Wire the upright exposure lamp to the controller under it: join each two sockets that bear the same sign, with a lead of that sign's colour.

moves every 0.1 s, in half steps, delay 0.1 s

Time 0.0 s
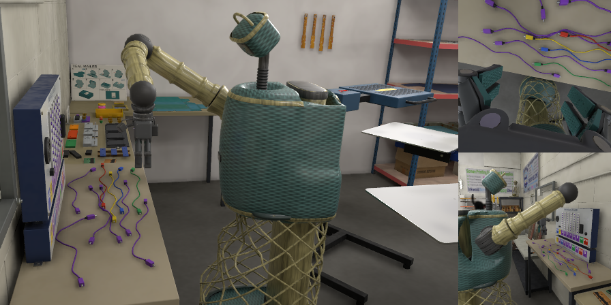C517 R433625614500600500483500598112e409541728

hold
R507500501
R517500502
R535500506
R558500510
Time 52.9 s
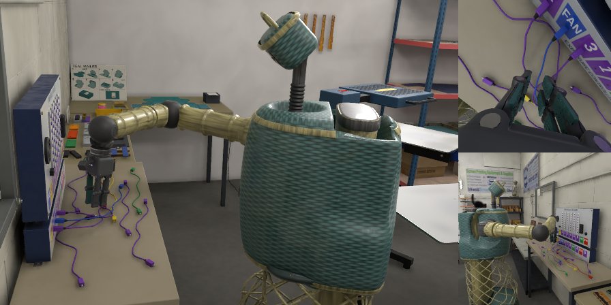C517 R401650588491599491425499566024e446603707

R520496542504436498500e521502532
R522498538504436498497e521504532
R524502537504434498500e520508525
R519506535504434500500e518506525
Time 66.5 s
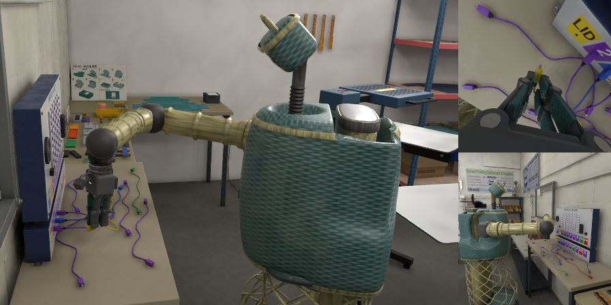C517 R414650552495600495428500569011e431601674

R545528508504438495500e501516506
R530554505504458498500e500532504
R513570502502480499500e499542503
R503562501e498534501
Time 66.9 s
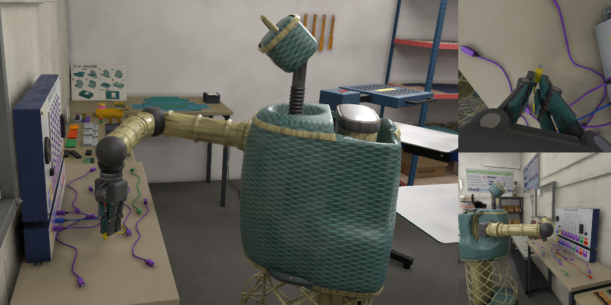C517 R420658553498600497410499544011e431604675

R500536500e501518502
R502518499
hold
hold
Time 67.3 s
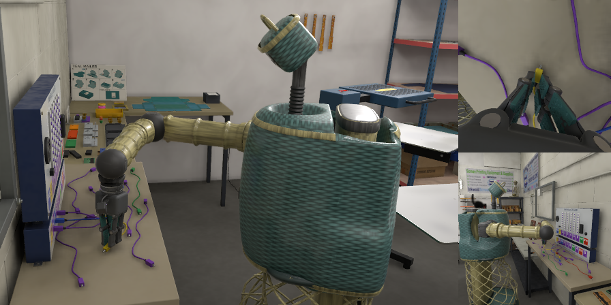C517 R420665553498600497410500543011e431610675

hold
R500500500500500500512
hold
hold
hold
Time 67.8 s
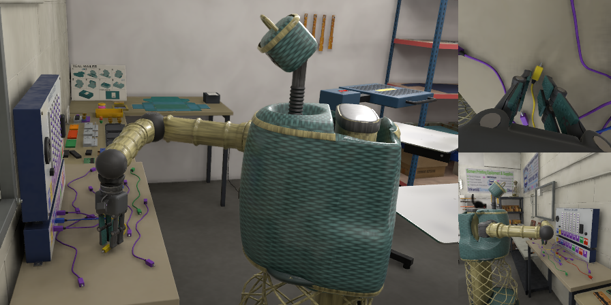C517 R420665553498600497410500543024e431610675

hold
hold
R503486501500502500500
R503472501496504502500
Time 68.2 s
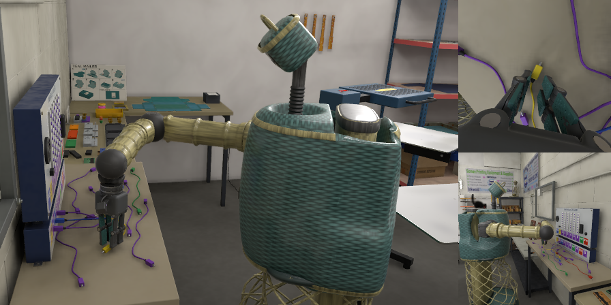C517 R421664553498600497410500543024e431609675

R508476502493512504500e505496518
R513490507489518506500e508510528
R509500504491514505500
R505502502495508503500
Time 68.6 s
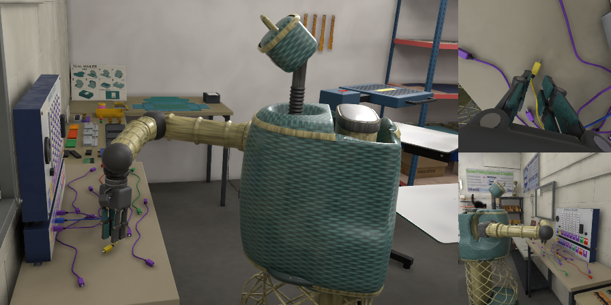C517 R422661554494599491414500552024e433609679

R502504499
hold
hold
hold
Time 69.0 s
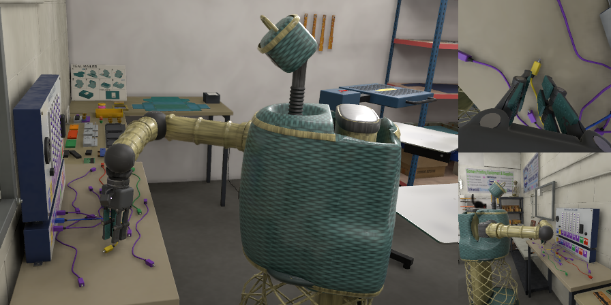C517 R423662554494599490415500553024e433609680

hold
hold
hold
hold
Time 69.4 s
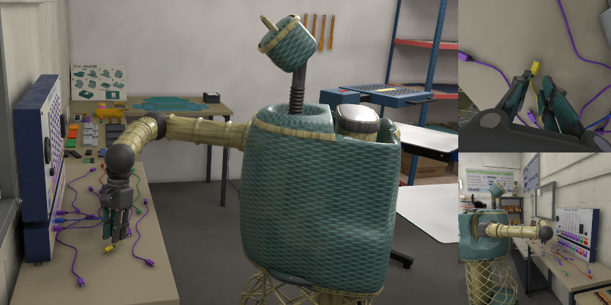C517 R423661554494599490415500553024e433609680

hold
hold
hold
hold
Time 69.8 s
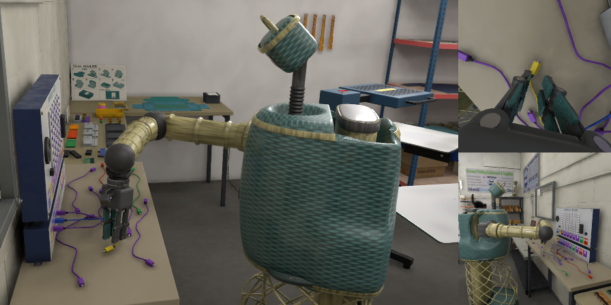C517 R423661554494599491415500553024e433609680

R505504497500508500500
R508512494500514500500
R508522494500514500500
R507528496499510498500e500522496
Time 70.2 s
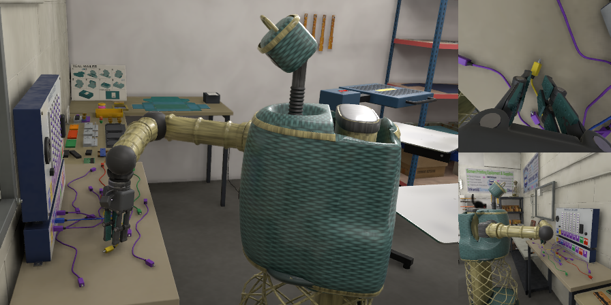C517 R424664553493599491419500559024e433610679

R504524498e500522496
R500518500
hold
R502508499500500500500
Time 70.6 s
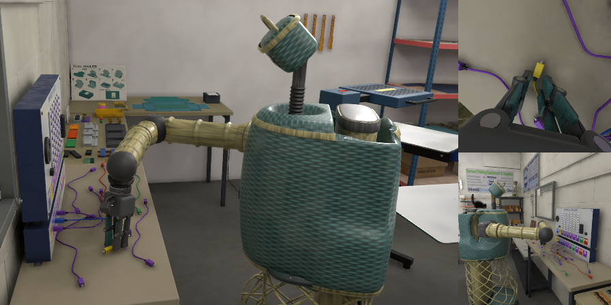C517 R424667553493599491421500561024e433612679

hold
hold
R503502501
R505498502
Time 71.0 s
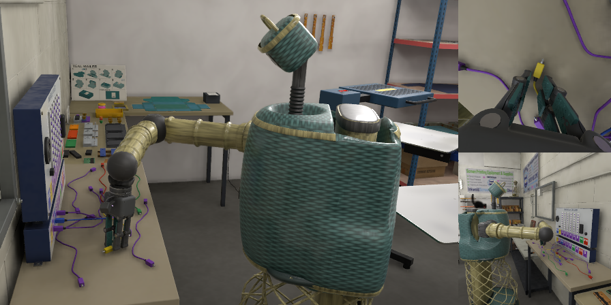C517 R424667553493599491421500561024e433612679

R505500502500500500500
hold
R500500500
hold
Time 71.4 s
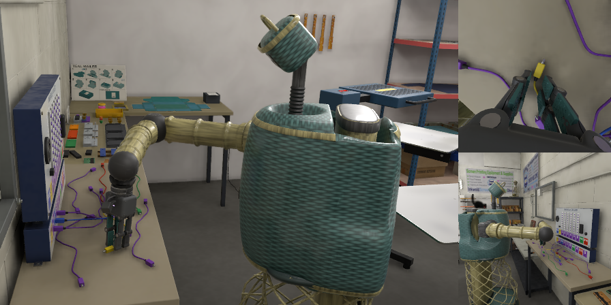C517 R425667554493599492421499561024e433612679

hold
R500500500500500500476
hold
hold
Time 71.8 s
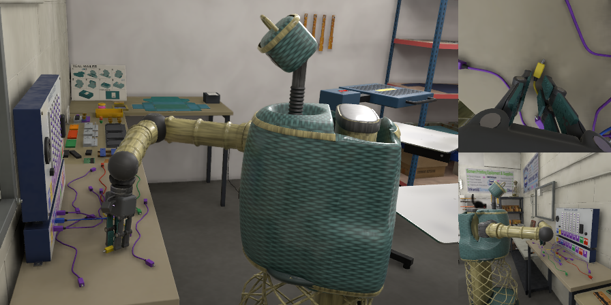C517 R425667554493599492421499561012e433612679

hold
hold
hold
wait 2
R500488500
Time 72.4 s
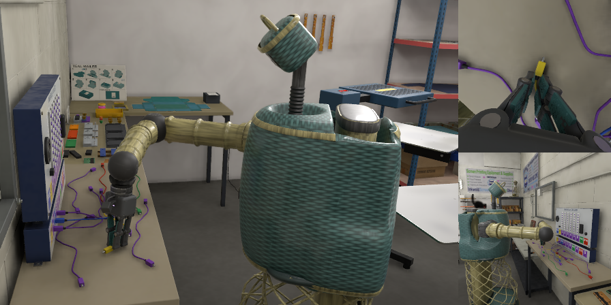C517 R425667554493599492421500561011e433612679

R499474498e499488498
R499450498
R496432497500506500500e499464498
R480430497500524500500e498464492
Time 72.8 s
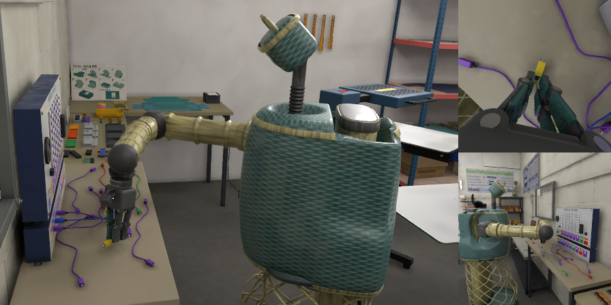C517 R424657553493599491422500562011e433606679

R460444494499542498500e497468486
R445468491500554500500e495476482
R440492489500560500500e493488474
R436508486499560503500e492496472
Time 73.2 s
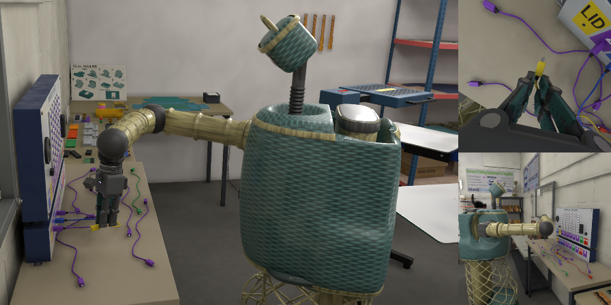C517 R414650552491599494450500586011e431601674

R436520486499554503500e492504472
R442530488499534503500e493510474
R450534488500514500500e494520480
R466528491
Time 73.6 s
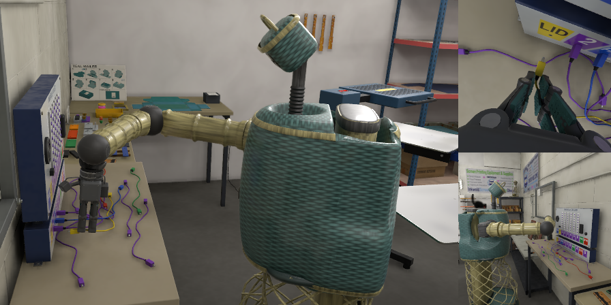C517 R403654549489599497474500597011e430602670

R481518494
R492508498499500503500
R497502499
R497502499
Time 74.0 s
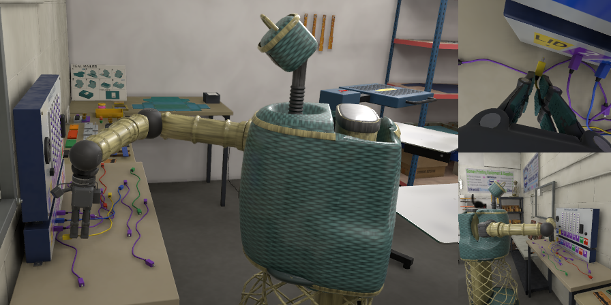C517 R399658548489599497475500597011e430605668

hold
R500500500
hold
hold
R492500498
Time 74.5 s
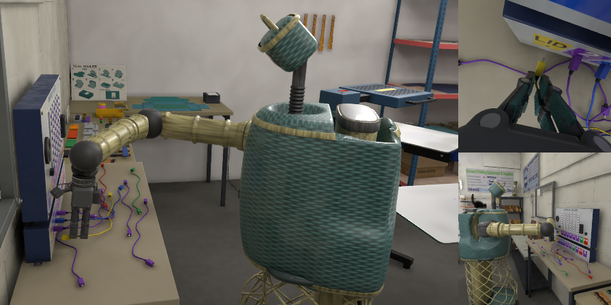C517 R398658548489599497475500597011e430605668

R482498496
R478498493
R481500494500498500500e497502486
R486500494e498510492
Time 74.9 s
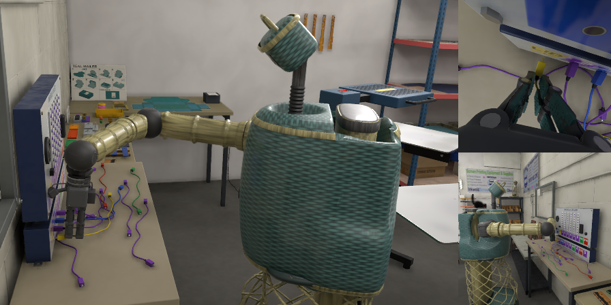C517 R394658547489599497474500597011e429604666

R489500497500500500500e498504492
R487500498e499496494
R485500497e500502500
R480502497498500505500e500500500
